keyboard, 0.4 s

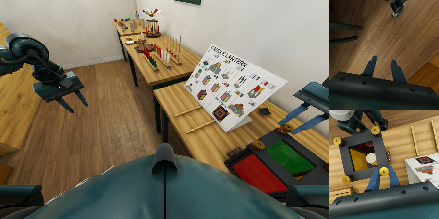R 376 281 180, -34 93 -15, -41 -1 91, 24. L -338 313 293, 0 100 -1, -70 0 -72, 40. Base. Head 0 49. Camera 495, 0 75 66, 100 0 0

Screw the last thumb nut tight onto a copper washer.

R> a2 w2 x23
